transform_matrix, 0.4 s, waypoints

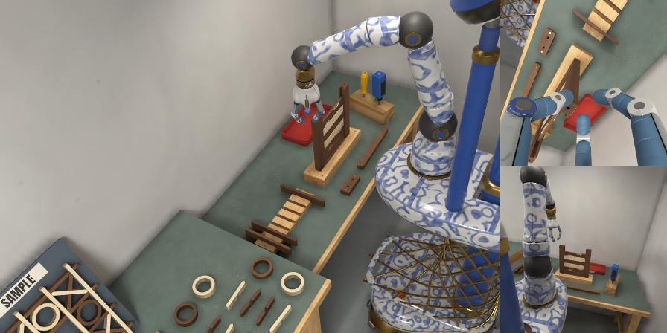R 461 106 344, 7 -9 -99, 100 4 6, 29, tips 0 -23 146, 19 11 147, -20 11 146. Base. Camera -239 1208 1395, 49 -53 -69, -82 -55 -15
matrix: -0.031 0.997 0.066 0.461 0.996 0.037 -0.087 0.106 -0.089 0.063 -0.994 0.344; gripper: 0.029; thumb: 0.000 -0.023 0.146; index: 0.019 0.011 0.147; middle: -0.020 0.011 0.146
base: 0.000 0.000 0.000

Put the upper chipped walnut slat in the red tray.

matrix: -0.470 0.879 0.077 0.459 0.879 0.475 -0.053 0.032 -0.083 0.043 -0.996 0.344; thumb: 0.000 -0.022 0.146; index: 0.020 0.011 0.147; middle: -0.019 0.011 0.147
